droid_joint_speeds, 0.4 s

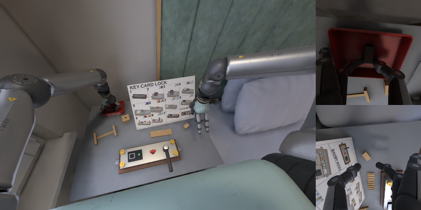R joints 123 55 -131 126 -69 6 -25, 422 -295 139, 0 -1 -100, -100 0 0, 36, tips 0 -27 145, 23 99 132, 0 26 146, -23 103 129. L joints 94 15 -128 56 -59 23 -134, 667 212 26, 0 0 -100, 1 -100 0, 14, tips 0 17 144, 23 -92 138, 0 -15 146, -23 -94 136. Torso joints 649. Base. Camera 131 -16 656, 63 -13 -77, -20 -98 0

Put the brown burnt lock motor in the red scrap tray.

[0.00, 0.00, 0.00, 0.00, 0.00, 0.00, 0.00, 0.71, 0.000, 0.000, 0.000, 0.000, 0.000, 0.000, 0.000, 0.000, 0.000, 0.000, 0.000, 0.000, 0.00, 0.00, 0.00, 0.00, 0.00, 0.00, 0.00, 0.80, 0.000, 0.050, 0.010, 0.000, -0.008, -0.005, 0.000, -0.060, 0.021, 0.000, -0.006, -0.007, 0.000, 0.000, 0.000, 0.000]
